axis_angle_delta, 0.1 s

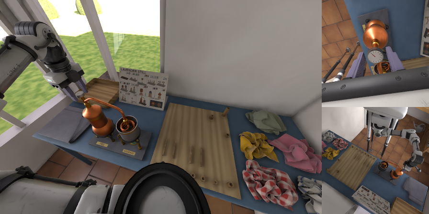R 607 370 386, 0 0 -100, 97 -25 0, 48. Base. Camera 249 2 700, 68 2 -74, 3 -100 0

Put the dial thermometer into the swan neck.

position: 0.0 0.0 0.4; rotation: -0.41 0.59 -0.69 0.1
base: 0.0 0.0 0.0
